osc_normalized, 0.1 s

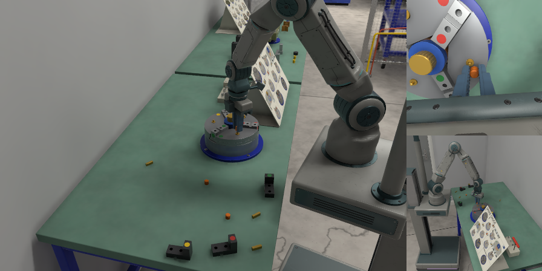R 445 2 967, 0 0 -100, -86 52 1, 14. Base. Camera -47 1029 1679, 44 -71 -55, -86 -51 -4

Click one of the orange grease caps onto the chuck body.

[0.008, -0.010, -0.009, 0.000, 0.000, 0.000, 1.00, 0.000, 0.000, 0.000]
